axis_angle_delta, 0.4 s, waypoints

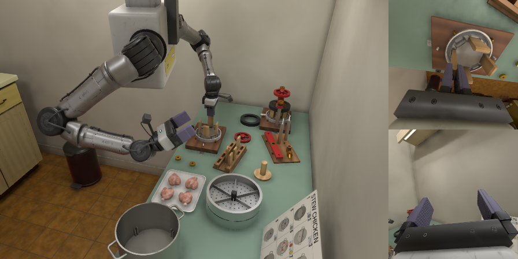R 199 -324 1256, 82 28 49, 28 -96 9, 94. L 249 267 965, 0 0 -100, -19 -98 0, 8. Base. Camera 308 -1129 1757, -9 84 -54, 99 11 0

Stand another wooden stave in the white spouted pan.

right position: 0.0 0.0 0.0
left position: 0.0 0.0 -1.0; rotation: 0.81 -0.59 -0.04 0.5; gripper: 0.0
base: 0.0 0.0 0.0
